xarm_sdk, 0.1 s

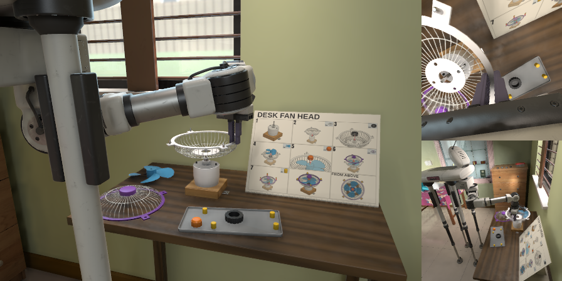R 712 -267 964, 1 0 -100, -21 -98 0, 10. Base. Camera -284 -505 1234, 92 30 -26, 30 -95 -2
arm.set_servo_cartesian([711.9, -266.5, 963.5, -179.8, -0.5, -11.9])
arm.set_gripper_position(77)
base.move(0.0, 0.0, 0.0)

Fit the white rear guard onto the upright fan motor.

arm.set_servo_cartesian([711.3, -267.3, 948.3, -179.6, -0.7, -11.9])
arm.set_gripper_position(2)
base.move(-0.1, 0.0, 0.0)
